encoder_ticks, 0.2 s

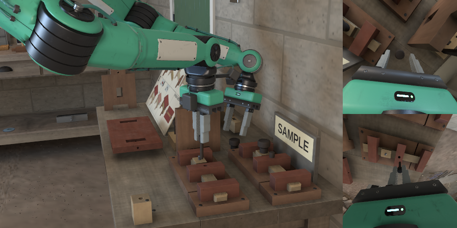R joints 55 8 -83 71 -124 80 17, 578 34 140, 0 1 -100, 73 -68 -1, 13. L joints 43 23 -44 43 62 -83 -123, 646 295 67, -20 -26 -94, -78 63 0, 56. Torso joints 871. Base. Camera 698 -900 495, -19 93 -30, 98 19 -4
2672,2140,1102,2857,643,2957,2241,13,2538,2307,1545,2542,2752,1106,653,56,871,0,0,2048

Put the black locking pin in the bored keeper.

2670,2118,1098,2815,640,2936,2218,0,2538,2308,1545,2545,2752,1105,655,56,871,0,0,2048
